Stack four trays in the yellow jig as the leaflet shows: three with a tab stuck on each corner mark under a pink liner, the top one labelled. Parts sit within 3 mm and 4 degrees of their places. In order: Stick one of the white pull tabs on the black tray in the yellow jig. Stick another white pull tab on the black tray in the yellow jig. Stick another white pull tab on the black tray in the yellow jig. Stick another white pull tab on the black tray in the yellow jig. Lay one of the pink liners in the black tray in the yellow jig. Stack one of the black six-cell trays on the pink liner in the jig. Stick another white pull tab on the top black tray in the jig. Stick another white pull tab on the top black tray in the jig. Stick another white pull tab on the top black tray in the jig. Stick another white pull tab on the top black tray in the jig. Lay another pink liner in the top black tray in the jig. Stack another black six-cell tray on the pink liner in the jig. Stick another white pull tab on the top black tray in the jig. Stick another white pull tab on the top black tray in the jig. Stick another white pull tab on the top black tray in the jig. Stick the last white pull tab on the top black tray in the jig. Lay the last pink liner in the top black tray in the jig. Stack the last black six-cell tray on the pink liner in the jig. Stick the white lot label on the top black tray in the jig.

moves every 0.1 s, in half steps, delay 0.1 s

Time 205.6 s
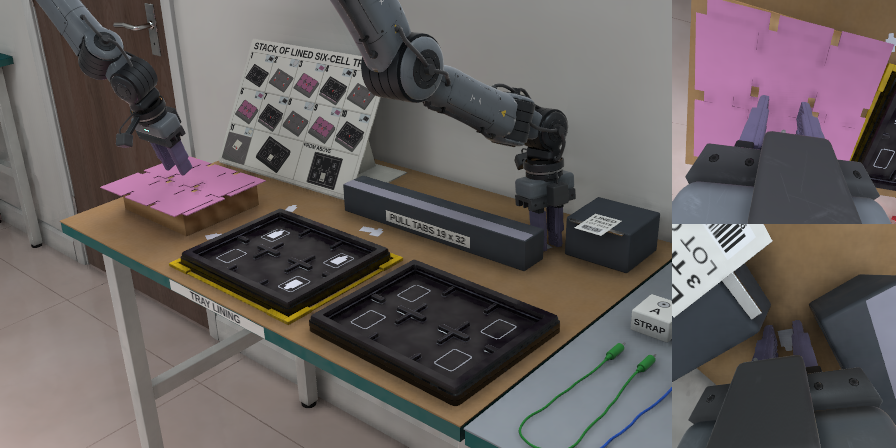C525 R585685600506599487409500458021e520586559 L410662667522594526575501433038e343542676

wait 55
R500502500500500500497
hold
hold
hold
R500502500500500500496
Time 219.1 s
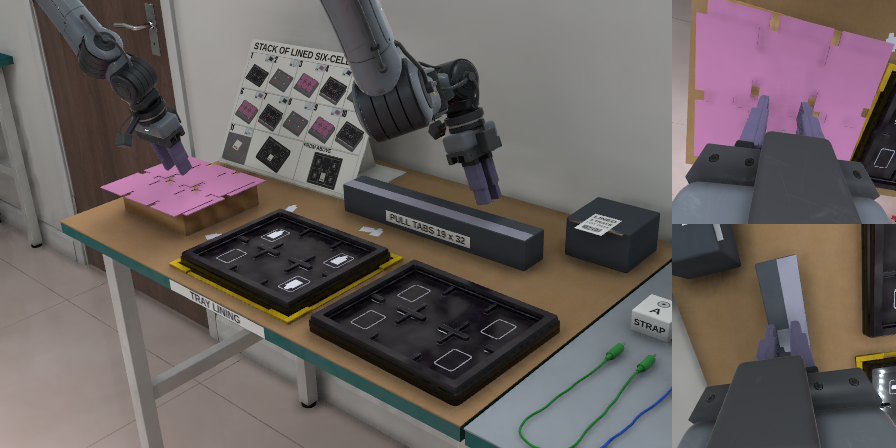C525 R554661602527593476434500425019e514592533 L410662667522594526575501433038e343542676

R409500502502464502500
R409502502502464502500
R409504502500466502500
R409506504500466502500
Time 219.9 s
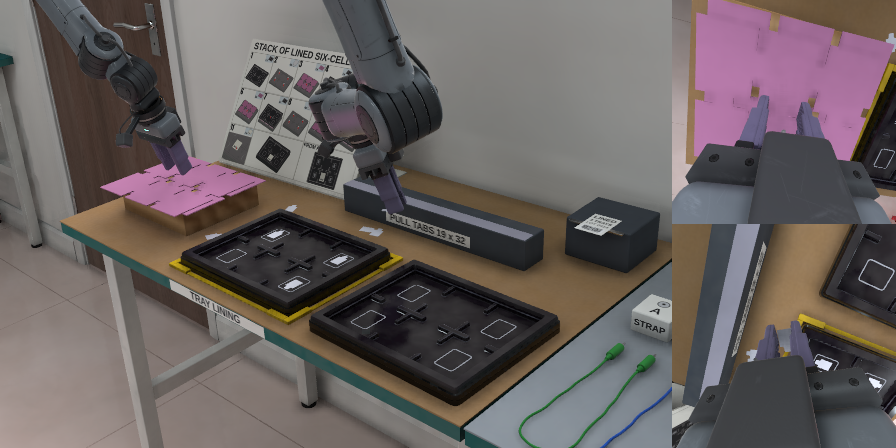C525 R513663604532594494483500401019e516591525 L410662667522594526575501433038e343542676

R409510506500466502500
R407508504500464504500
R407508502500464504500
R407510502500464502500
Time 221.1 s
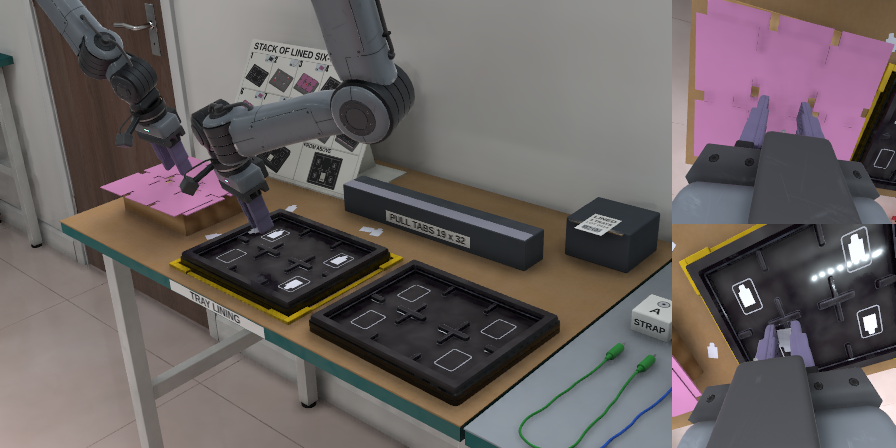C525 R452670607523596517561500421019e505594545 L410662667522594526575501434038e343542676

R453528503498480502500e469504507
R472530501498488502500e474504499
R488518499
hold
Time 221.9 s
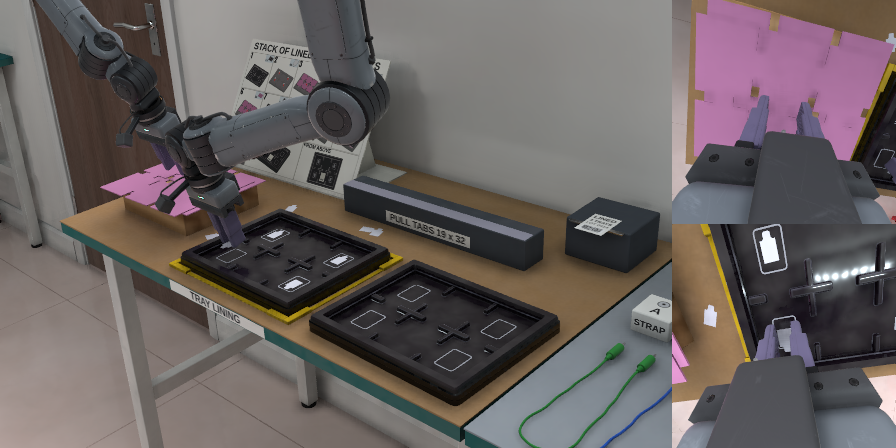C525 R443677607520596519570499429019e499595546 L410662667522594526575501433038e343542676

R500524498
R500516500
R500510500
R500506502500500502510
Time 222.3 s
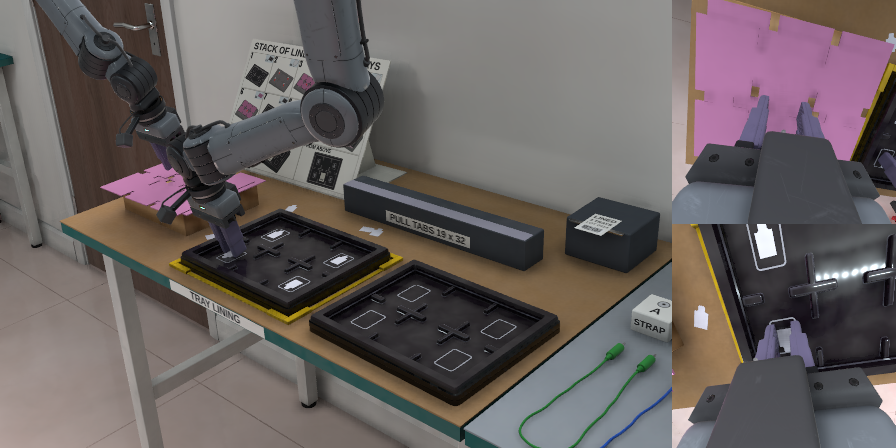C525 R443681607520596519570499429019e497595545 L410662667522594526575501433038e343542676

R500502502500500502506
hold
hold
hold
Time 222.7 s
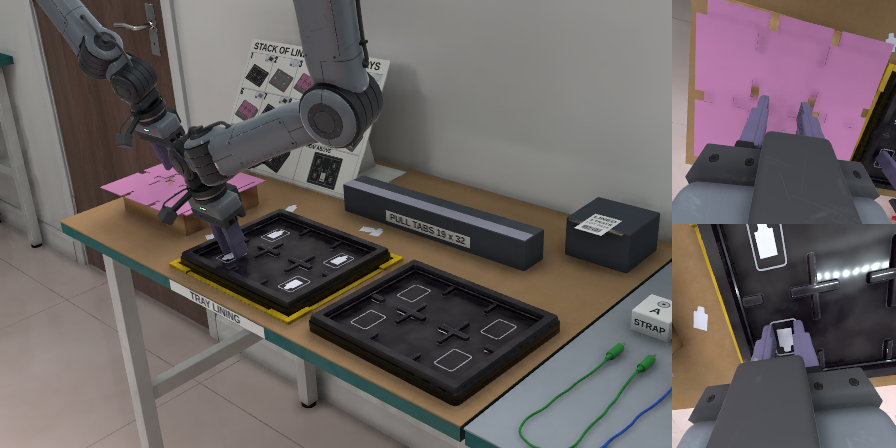C525 R443681607519596519570500429025e497595545 L410662667522594526575501433038e343542676

hold
R498498498
R493496493489500511500
R489494491480500520500
R493496491486500515500
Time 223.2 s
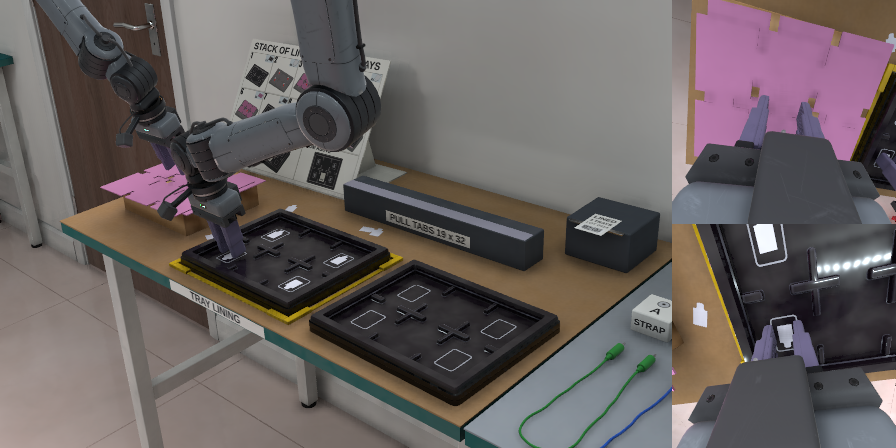C525 R441681606512599512570500429025e494596539 L410662667522594526575501433038e343542676

hold
hold
R502500500500500498488
hold
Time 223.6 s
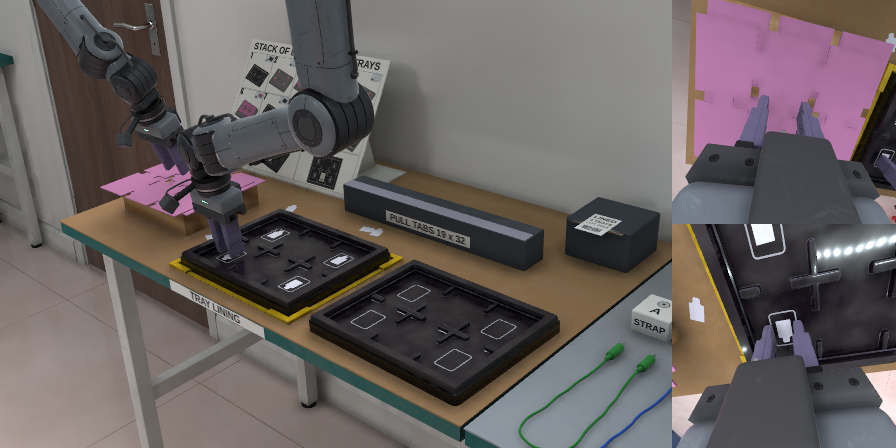C525 R441680606510599510570500429025e493596537 L410662667522594526575501433038e343542676

hold
hold
R498500502498500502500
R498504502489500511500
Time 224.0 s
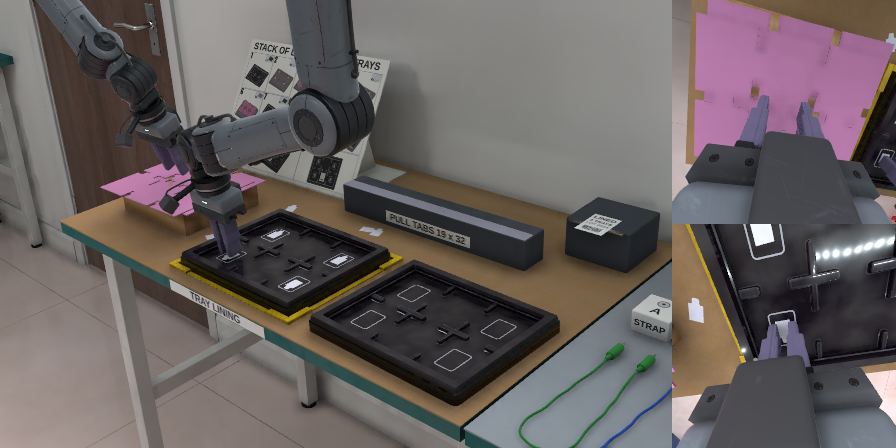C525 R441680606510599509570500429013e493596537 L410662667522594526575501433038e343542676

R500512500480500520500
R502516498486500515500
R500514498495500506500
R500510500
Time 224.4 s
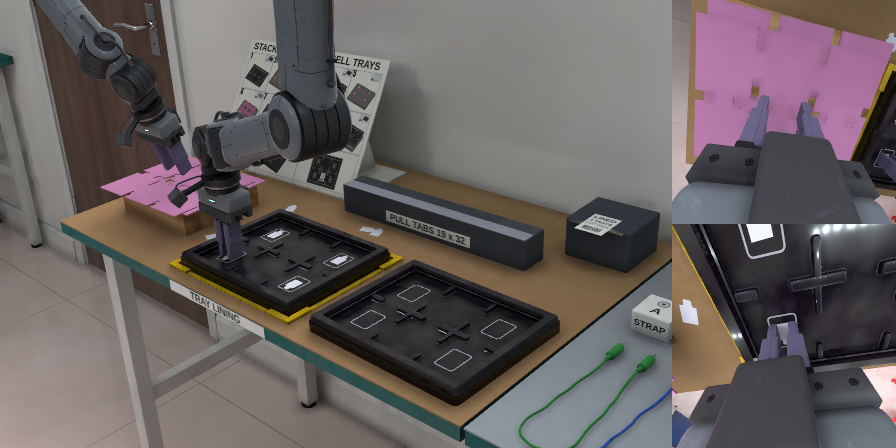C525 R441682606500600500570500429013e485596533 L410662667522594526575501433038e343542676

hold
hold
R500498498
R502484500500500500514
R507468507 L500500500
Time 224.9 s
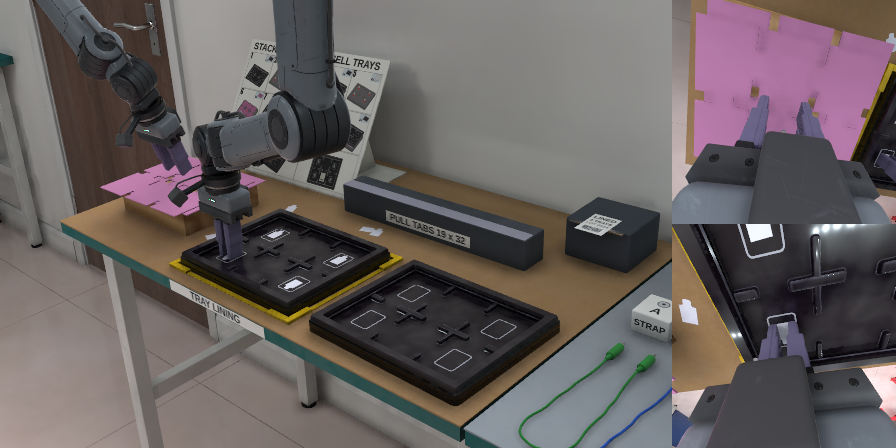C525 R441681606500600500570500429013e486596533 L410662667522594526575501433038e343542676

R513462513
R509476511
hold
R500500500
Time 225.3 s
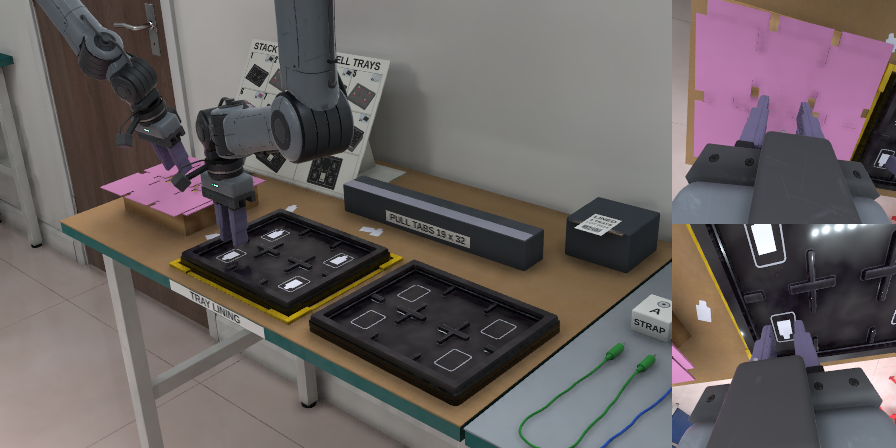C525 R443676608500600500570500429027e486596532 L410662667522594526575501433038e343542676

hold
hold
hold
R509486491500500500506 L500518500500502498500
R522472480 L500534498498504498500
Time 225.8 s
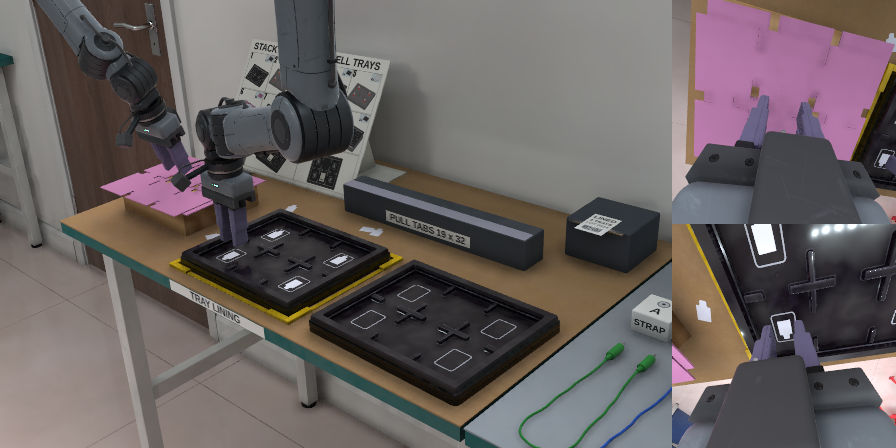C525 R444675607500600500570500429027e487596531 L410663667522594526574501433038e343543676

R542476462 L500530496
R556486452 L500520500
R567494441 L500512500
R576500434500502500500 L500506500500500500497
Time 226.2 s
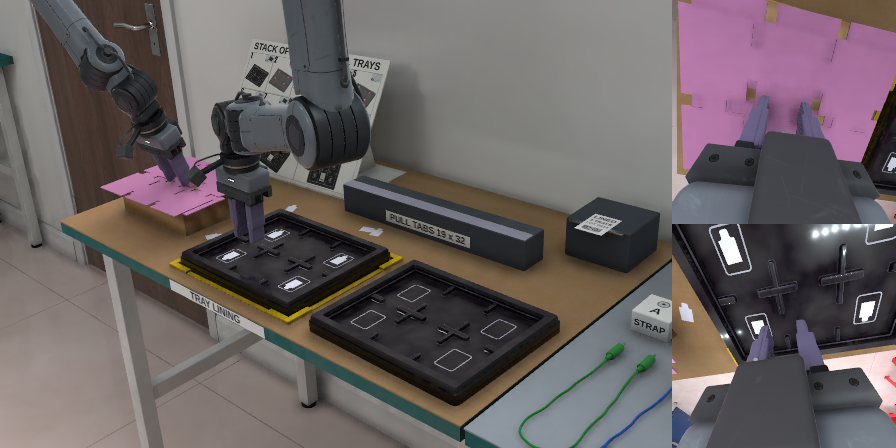C525 R455671597500600500570500429033e494595518 L410668667523594525573500432038e344547675

R580502430 L500502500
R580502430
R580500432
R580500432e510464425
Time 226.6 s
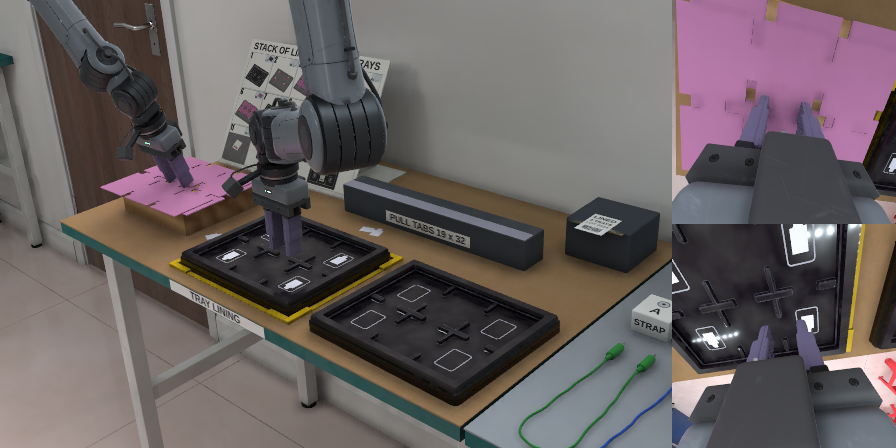C525 R473671581499600500570500428033e497588498 L410668667523594525573500432036e344547675

R580502430e504462428 L500502500500500500497
R582502431e489462432
R578500430e479462439 L500502500500500500497
R580500432e478464447
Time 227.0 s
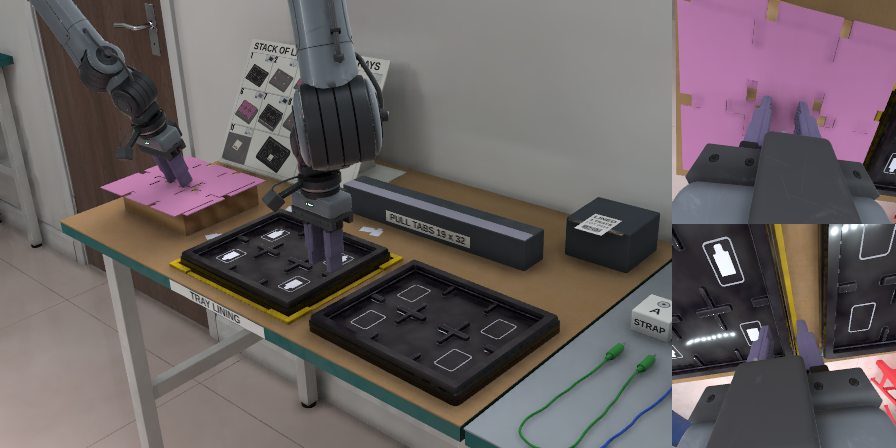C525 R490671566499600500570500428033e495580484 L409668667523594525573500432030e344547675

R580500432500502498500e481468456 L502502500500500500497
R580500432e488470462
R582500431e497472470 L502502500500500500497
R582500431e509474475
